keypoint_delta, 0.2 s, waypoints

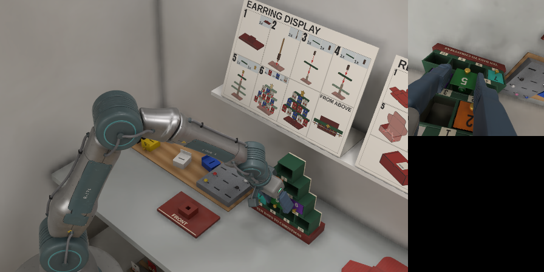R 198 1164 1175, 31 89 34, -74 0 67, 50. Base. Camera 1277, 0 62 78, 100 0 0

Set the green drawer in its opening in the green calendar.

R499499499507501495495500505 B500500500
